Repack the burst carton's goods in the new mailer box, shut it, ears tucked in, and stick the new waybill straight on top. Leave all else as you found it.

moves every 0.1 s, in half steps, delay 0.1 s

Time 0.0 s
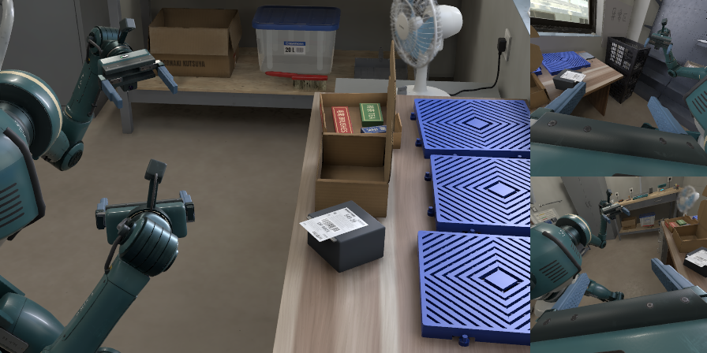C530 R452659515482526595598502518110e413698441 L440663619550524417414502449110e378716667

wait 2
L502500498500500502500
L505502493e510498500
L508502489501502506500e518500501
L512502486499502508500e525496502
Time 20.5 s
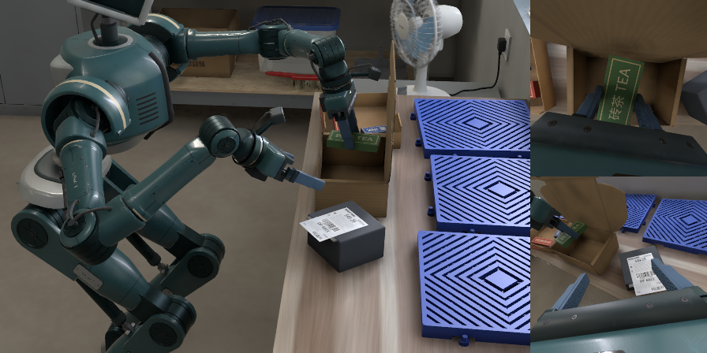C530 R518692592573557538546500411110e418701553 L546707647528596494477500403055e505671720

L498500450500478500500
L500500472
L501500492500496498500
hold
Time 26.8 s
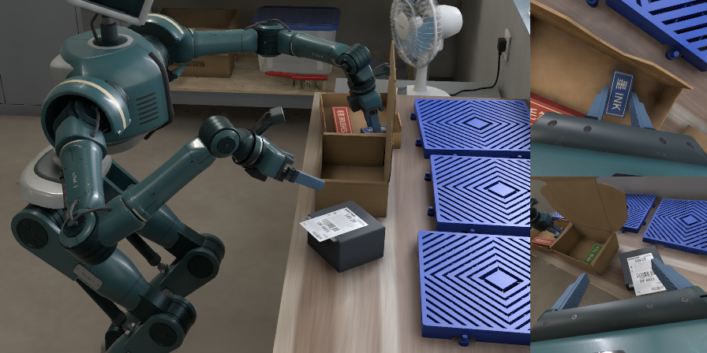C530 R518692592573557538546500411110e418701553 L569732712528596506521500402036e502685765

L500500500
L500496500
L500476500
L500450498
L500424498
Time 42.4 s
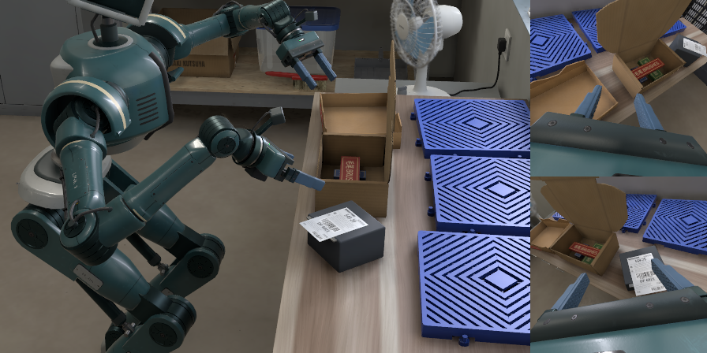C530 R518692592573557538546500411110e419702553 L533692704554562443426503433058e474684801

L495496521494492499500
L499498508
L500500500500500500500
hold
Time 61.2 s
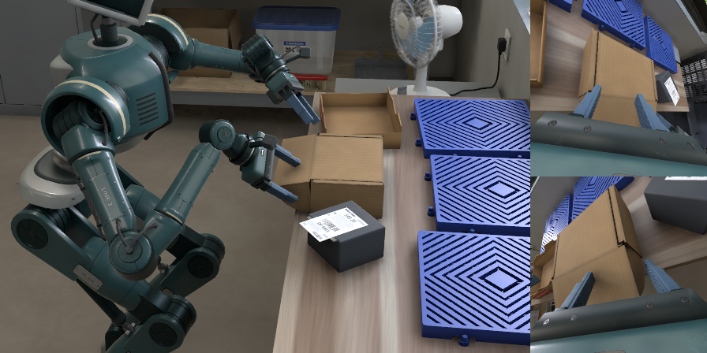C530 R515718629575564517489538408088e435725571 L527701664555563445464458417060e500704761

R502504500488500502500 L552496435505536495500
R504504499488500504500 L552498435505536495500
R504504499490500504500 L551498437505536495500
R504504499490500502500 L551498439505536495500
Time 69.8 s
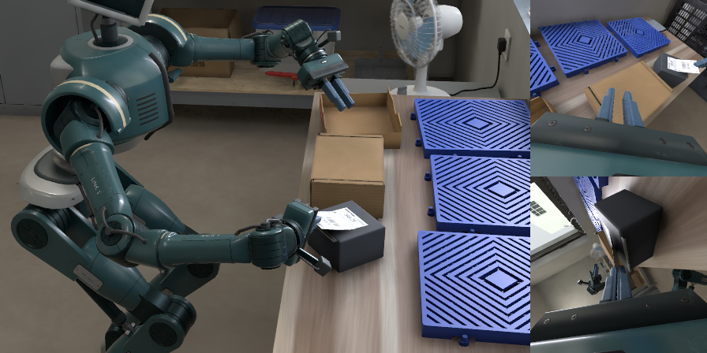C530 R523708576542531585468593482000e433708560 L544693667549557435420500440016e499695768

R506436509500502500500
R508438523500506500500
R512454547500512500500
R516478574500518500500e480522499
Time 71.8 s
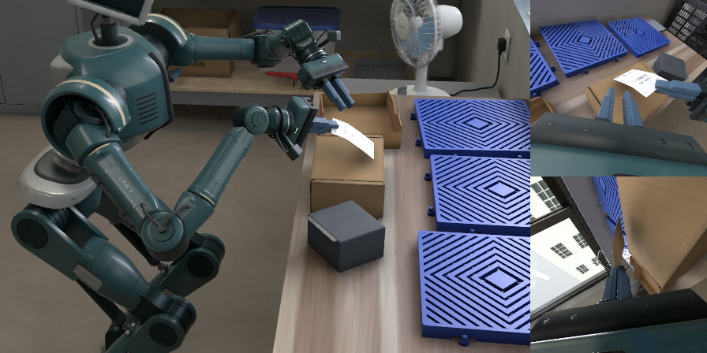C530 R538695648584531544463593505000e449718576 L544693667549557435420500440016e499695768

hold
R502506500 L505504491500504500500
R502518500 L511512478500510500500
R502528500 L518522461500518500500
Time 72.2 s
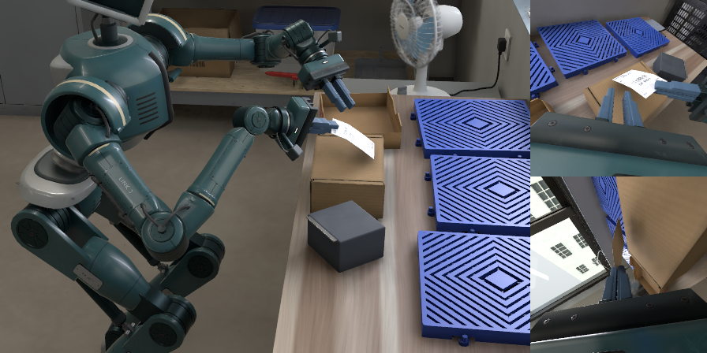C530 R538697648584531544463593505000e449718576 L545694665547557433418500443016e499695767

R498528498e487508494 L524530448500526500500
R496526499 L527534439500532500500
R492528501 L526536437500534500500
R490526502 L525536441500530500500
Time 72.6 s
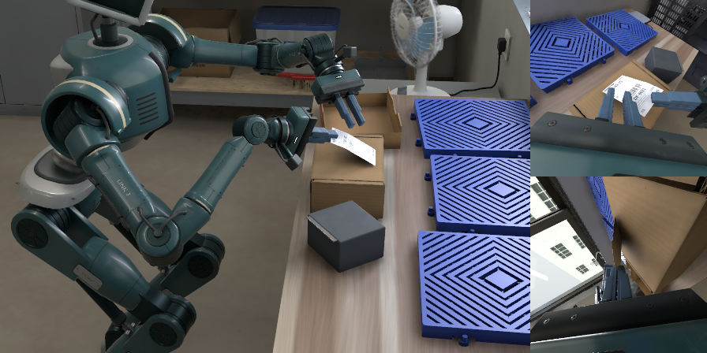C530 R537702648584531544463593505000e447720576 L549699654534558426409500459016e502697760

R488526502 L524538448500526500500
R490526502 L518536463500520498500
R492526501 L509534480500512498500
R494518501 L503530493
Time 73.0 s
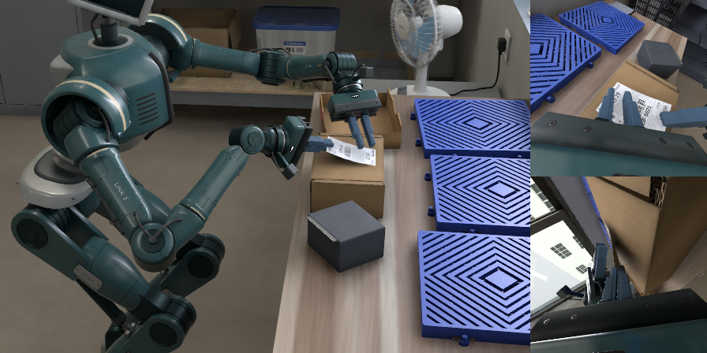C530 R535708649584531544463593505000e443724576 L554708644520558421403500476016e504701748

L500528500
R500502500 L500522502
L500512502
hold
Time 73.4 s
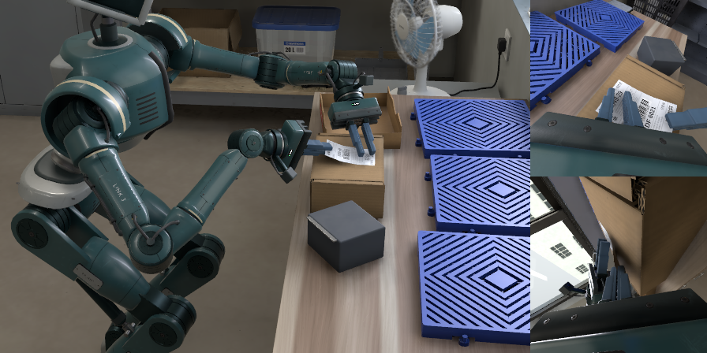C530 R535709649584531544463593505000e442725576 L554711644520556420403501476016e503702749

hold
R500500500500500502514 L500512502502500502500
hold
R500500498500500500500
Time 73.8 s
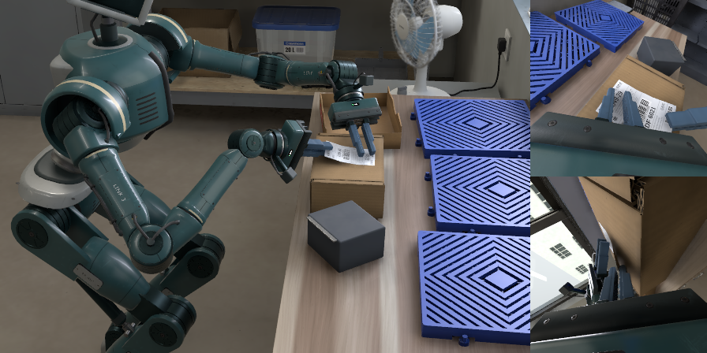C530 R535709649584532544463593505014e442725576 L554711644520556420403500476016e503703749

hold
R500500498
R487498496
R474496492
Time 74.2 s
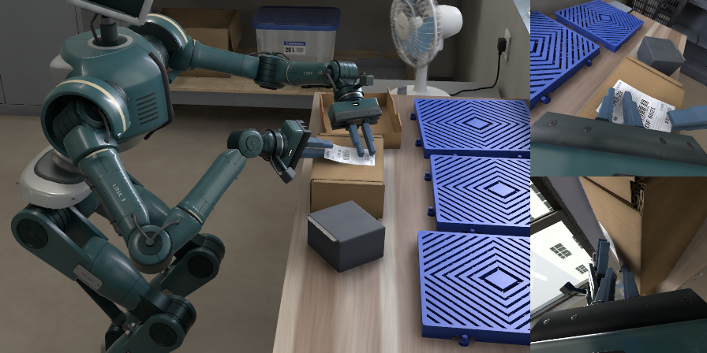C530 R533709648584531544463593505014e441725575 L554711644520556420403500476016e503703749

R466496489e478494477
R463492484500500502500 L498510500
R462478464501500506500 L484510503
R463464445502500512500 L468510505
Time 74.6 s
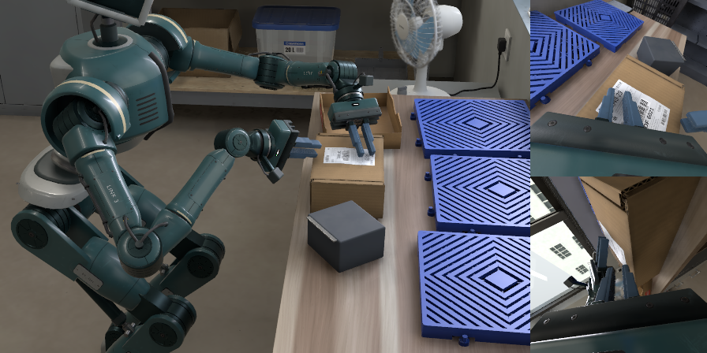C530 R526706644584533544461592505014e436722569 L552711644520556420403500476016e503703749

R463456435502498514500 L461510506
R465456433500498514500e461436446 L456510503
R471462444500500512500e464442455 L452510504
R478472461502500510500e473460472 L452510504
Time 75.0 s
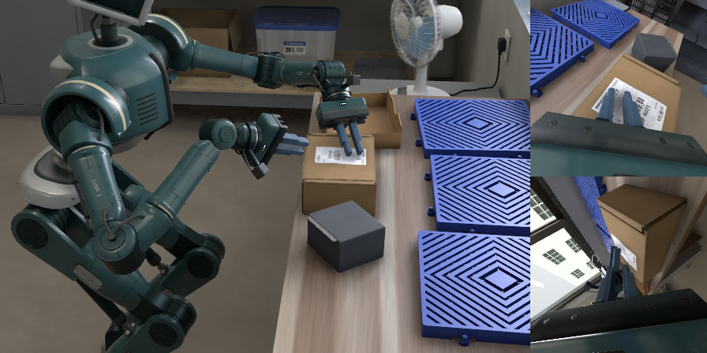C530 R518697631580540545453588506014e428710559 L544711645520556420403501476016e501704754

R489486480 L454510505
L454510505
L454510505
L460508504
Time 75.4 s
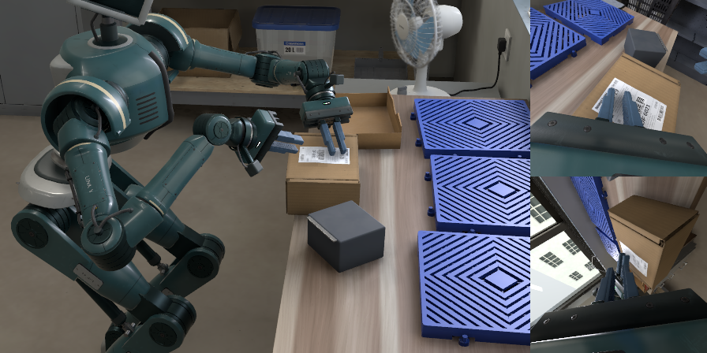C530 R516696628579541545451587507014e426708557 L535711646520556420403501476016e500705758

R500500500 L474490502
L491468506502498502500
L511448520500488502500
L525448541500478500500
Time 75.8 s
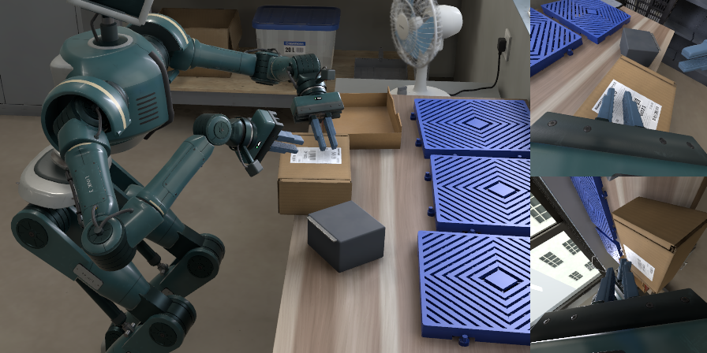C530 R516696628579541545451587507014e426708557 L533707648521557421403500474016e500704759

L531458554500470500500
L534464557500468500500
L534468557500468500500
L533470555500470500500
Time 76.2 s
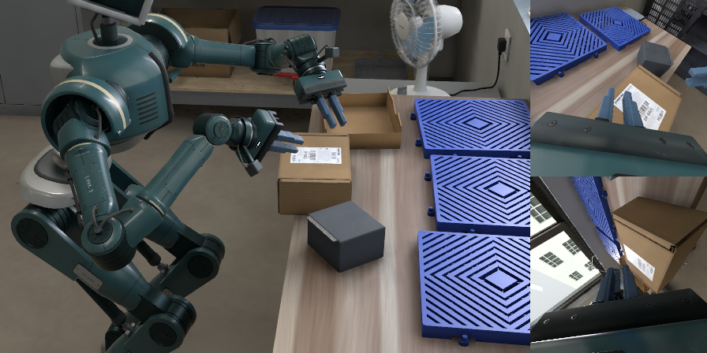C530 R516695628579541545451587507014e426708557 L540698658537557427411500454016e500699764

L527476544500476500500
L519484531500482500500
L509492517
L503496506
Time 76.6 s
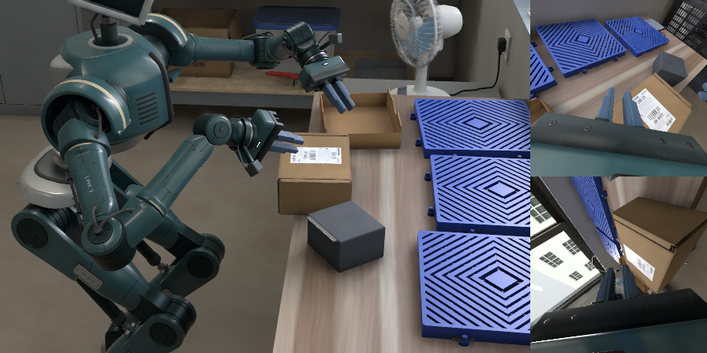C530 R516696628579541545451587507014e426708557 L545694667549557434420500441016e499696769

hold
hold
R481514517499496506500
R460528539500490512500
R442540558499484518500
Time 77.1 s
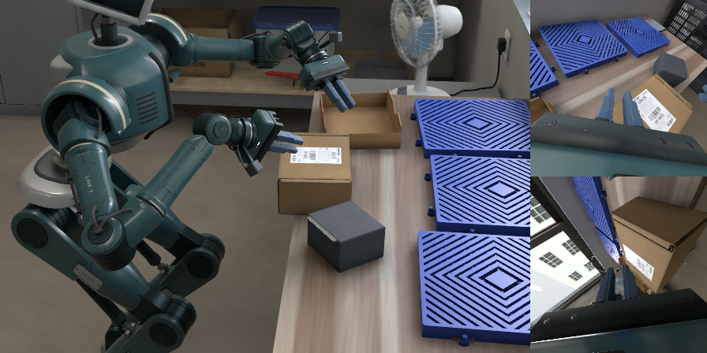C530 R514697631577544546448585505014e426709557 L545693667549557434420500440016e499696769

R432548568499482520500
R433558572499482520500
R444566568499484518500
R474576555500490512500e509534521
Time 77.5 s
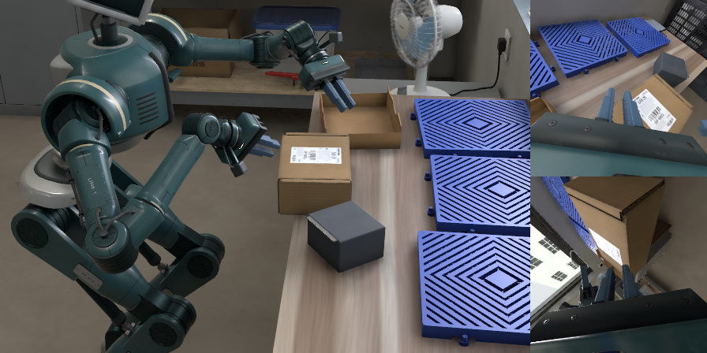C530 R502707643565553554438578499014e427712559 L545693667549557434420500441016e499696769

R502578540501496506500
R528552522
R540524508
R544506499
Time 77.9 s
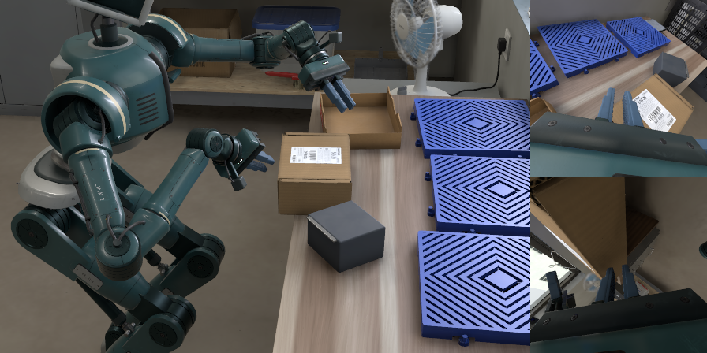C530 R502721652560556557433575496014e430720565 L545693667549557434420500441016e499696769

R546502497
R548500496
R546500497
R546500497
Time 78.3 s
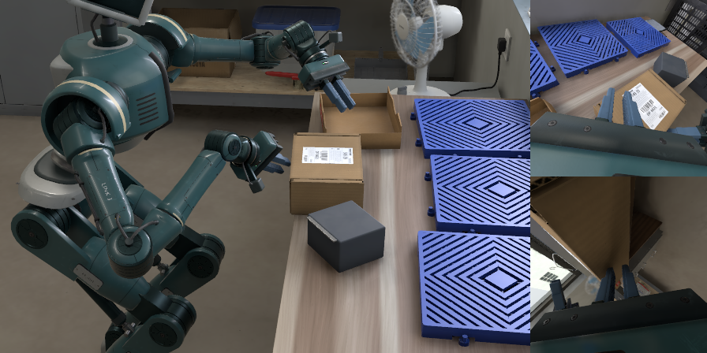C530 R511722652560556557433575496014e434720567 L545693667549557434420500440016e499696769

R544500497
R544500497
R540500496
R524500498
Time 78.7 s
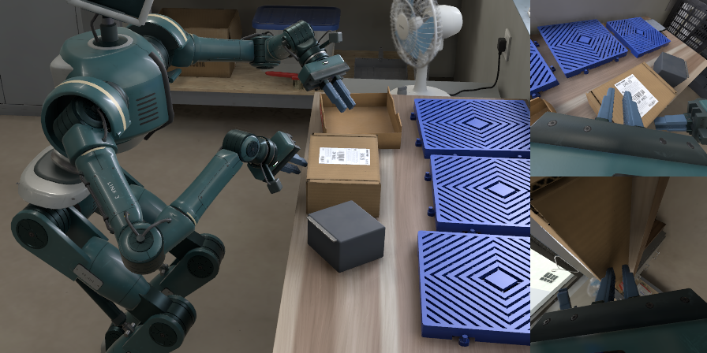C530 R520722651560556557434575496014e439720570 L545693667549557434420500440016e499696769

hold
hold
R500500500 L508508487500508500500
L516516471500516500500
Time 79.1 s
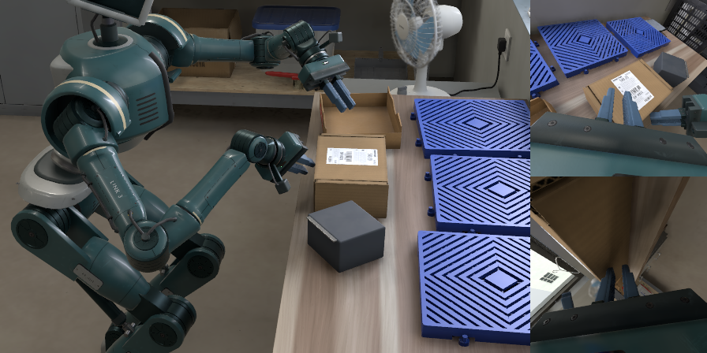C530 R523722650560556557434575496014e441720571 L545693667549557434419500441016e499696768

L523522454500524500500
L526526445500530500500
L527528441500534500500
L529530443500534500500
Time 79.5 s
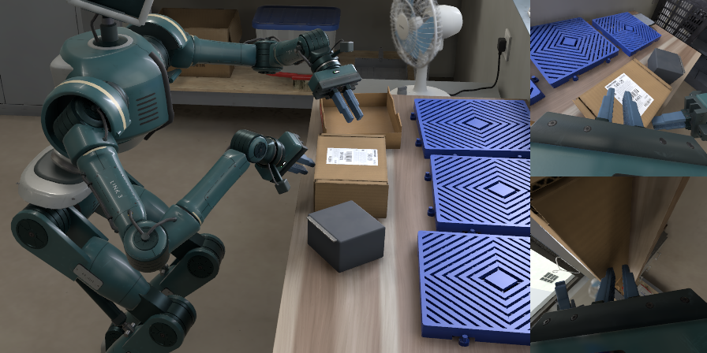C530 R523722650560556557434575496014e441720571 L550698657535557426409500458016e502698759

L528530445500532500500
L525532451500530500500
L515532469500520498500
L508534487500508498500
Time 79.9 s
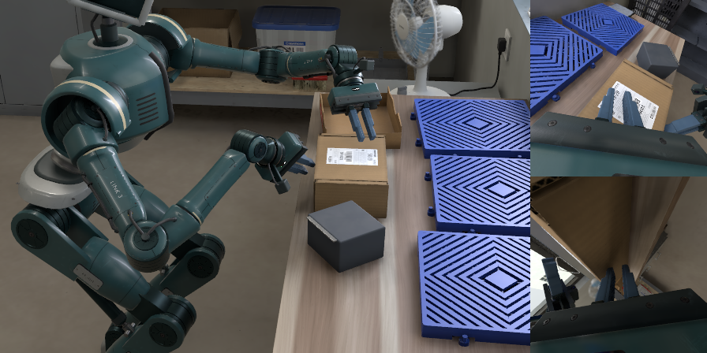C530 R523722650560556557434575496014e441720571 L555705645516557420402499479016e504700747

L501532496
L500528500
L500518500
hold
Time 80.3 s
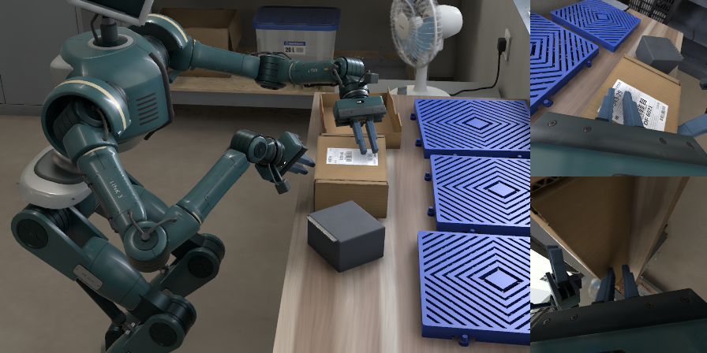C530 R523722650560556557434575496014e441720571 L555710644515557419402500481016e503702747

hold
L484504503
L468504503
L458502505
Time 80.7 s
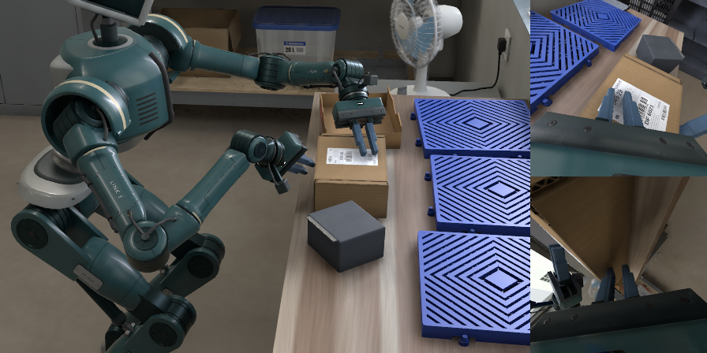C530 R523722650560556557434575496014e441720571 L554711644516557419402500481016e503703748

L458502505
L458502505
L460502502
L460502502
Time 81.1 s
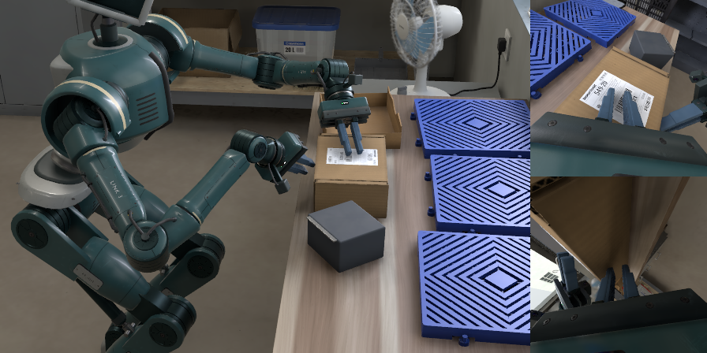C530 R523722650560556557434575496014e441720571 L544711646516557419402500481016e501705754

L458502503
L460502504
L466498503
L480476503
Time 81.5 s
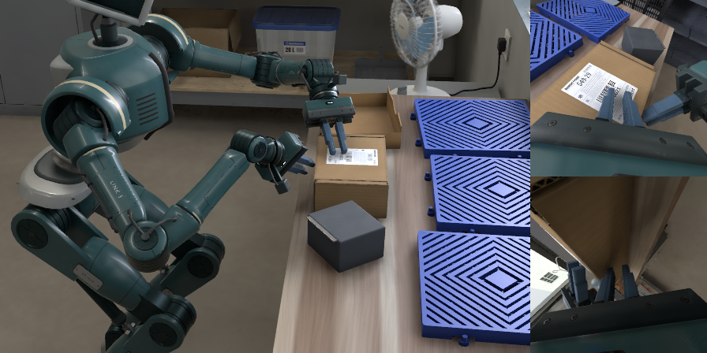C530 R523722650560556557434575496014e441720571 L537711647516557419402500480016e500705757

L497452505500498500500
L514446522500486500500
L523456541500472500500
L529464552500464500500
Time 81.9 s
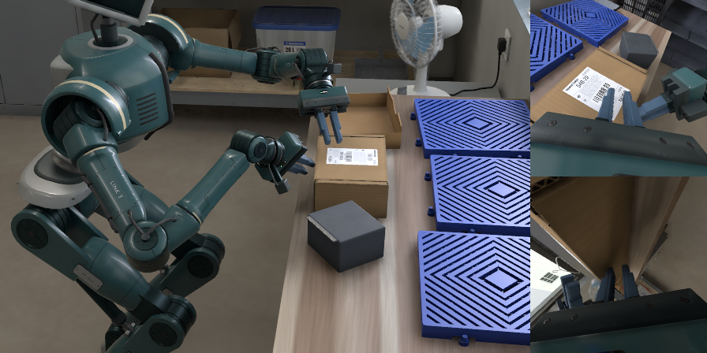C530 R523722650560556557434575496014e441720571 L536704649519557420403500477016e501702759

L529470554500464500500
L529472552500466500500
L529474552500466500500
L523478545500470500500
